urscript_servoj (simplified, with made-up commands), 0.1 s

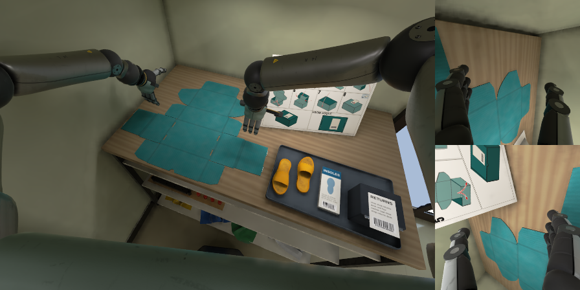R joints 103 10 -125 84 -59 -18 1, 689 -96 932, 53 -15 -83, -80 22 -55, 126, tips 0 -78 143, 23 76 145, 0 76 145, -23 76 145. L joints 95 43 -121 70 -27 -6 -78, 805 352 946, 67 -6 -74, 69 -31 65, 126, tips 0 78 144, 23 -74 146, 0 -74 146, -23 -74 146. Torso joints 764. Base. Head 6 54. Camera 129 9 1480, 57 6 -82, 10 -99 0
right: servoj([1.7906, 0.1691, -2.1812, 1.4733, -1.0286, -0.3195, 0.0148])
right: rq_move(0)
right: set_thumb([0.000, -0.078, 0.143])
right: set_index([0.023, 0.076, 0.145])
right: set_middle([0.000, 0.076, 0.145])
right: set_ring([-0.023, 0.076, 0.145])
left: servoj([1.6656, 0.7427, -2.1131, 1.2205, -0.4709, -0.1046, -1.3632])
left: rq_move(0)
left: set_thumb([0.000, 0.078, 0.144])
left: set_index([0.023, -0.074, 0.146])
left: set_middle([0.000, -0.074, 0.146])
left: set_ring([-0.023, -0.074, 0.146])
set_torso([0.764])
set_base([0.000, 0.000, 0.0000])
set_head([0.1005, 0.9508])

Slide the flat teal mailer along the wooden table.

right: servoj([1.7686, 0.1636, -2.1923, 1.4329, -0.9999, -0.3215, -0.0142])
right: set_thumb([0.000, -0.079, 0.143])
right: set_index([0.023, 0.077, 0.145])
right: set_middle([0.000, 0.077, 0.145])
right: set_ring([-0.023, 0.077, 0.145])
left: servoj([1.6348, 0.7128, -2.1112, 1.1628, -0.4484, -0.0878, -1.3697])
left: set_thumb([0.000, 0.077, 0.144])
left: set_index([0.023, -0.073, 0.146])
left: set_middle([0.000, -0.073, 0.146])
left: set_ring([-0.023, -0.073, 0.146])
set_base([0.000, 0.000, -0.0003])
set_head([0.0977, 0.9495])
